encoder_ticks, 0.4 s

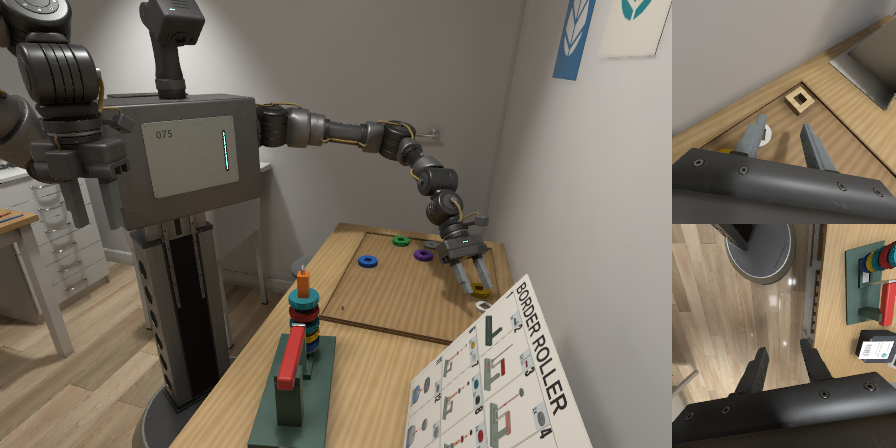R joints 150 40 -118 135 -67 40 -130, 360 -260 1153, 0 0 -100, 74 67 0, 45. L joints 78 59 -96 88 -27 -10 -88, 683 398 898, 68 -26 -69, -35 -94 0, 48. Torso joints 726. Camera 992 -359 1377, -66 63 -40, 69 73 1
3750,2500,707,3590,1286,2505,574,45,2936,2717,958,3048,1744,1938,1043,48,726

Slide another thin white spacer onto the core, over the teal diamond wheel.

3750,2500,706,3590,1286,2505,574,45,2893,2704,955,2970,1796,1962,1022,48,726
